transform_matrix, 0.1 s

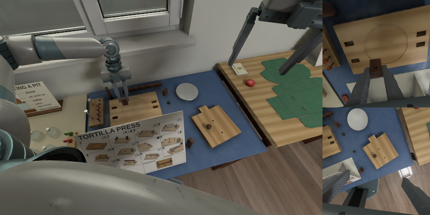R 498 -156 476, 0 0 -100, 0 -100 0, 128. L 482 328 153, -28 -15 -95, 45 -89 0, 29. Base. Head 16 57. Camera 123 20 739, 52 15 -84, 27 -96 0
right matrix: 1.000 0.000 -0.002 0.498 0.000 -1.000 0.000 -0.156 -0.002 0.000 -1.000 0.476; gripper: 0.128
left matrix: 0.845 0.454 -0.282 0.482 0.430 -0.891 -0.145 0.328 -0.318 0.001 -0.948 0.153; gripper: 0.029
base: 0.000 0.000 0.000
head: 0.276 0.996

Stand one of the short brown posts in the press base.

right matrix: 1.000 -0.001 -0.001 0.498 -0.001 -1.000 -0.001 -0.156 -0.001 0.001 -1.000 0.476
left matrix: 0.831 0.481 -0.280 0.445 0.455 -0.877 -0.154 0.360 -0.319 0.001 -0.948 0.117; gripper: 0.000
head: 0.274 0.996
